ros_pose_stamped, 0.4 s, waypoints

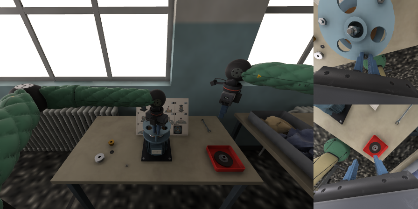R 634 -329 372, 0 0 -100, 77 -64 0, 46. L 649 -1 238, 0 0 -100, -50 -86 0, 14. Base. Head 0 30. Camera 154 -3 706, 86 0 -51, 0 -100 0
right_pose: {position: {x: 0.6342, y: -0.3286, z: 0.3717}, orientation: {x: -0.906, y: -0.423, z: 0.000, w: 0.001}}
right_gripper: {position: 0.0463}
left_pose: {position: {x: 0.6492, y: -0.0012, z: 0.2377}, orientation: {x: -0.965, y: 0.261, z: -0.001, w: 0.001}}
left_gripper: {position: 0.0139}
base: {forward: 0.0000, left: 0.0000, turn_left: 0.000}
head: {pan: 0.001, tilt: 0.525}

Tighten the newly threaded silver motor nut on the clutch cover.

right_pose: {position: {x: 0.6339, y: -0.3287, z: 0.3719}, orientation: {x: -0.906, y: -0.423, z: 0.001, w: 0.000}}
left_pose: {position: {x: 0.6481, y: -0.0013, z: 0.2398}, orientation: {x: -0.966, y: 0.257, z: 0.000, w: 0.001}}
left_gripper: {position: 0.0302}
base: {forward: -0.0001, left: 0.0000, turn_left: 0.000}
head: {pan: -0.002, tilt: 0.526}
